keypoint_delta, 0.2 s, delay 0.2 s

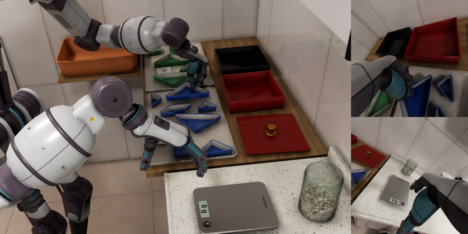R -49 660 717, 0 100 0, 99 0 -10, 119, tips 21 -14 152, 30 130 154, 6 130 155. L 29 797 1345, -14 98 -15, -68 -20 -70, 0, tips 21 -49 153, 34 -67 154, 9 -67 154. Base. Camera 864, -4 58 81, 100 6 0

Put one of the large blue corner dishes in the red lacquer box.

R500500500t500500500i500500500 L524447497485499515492499506t502483493i499508497m499507496 B500500500
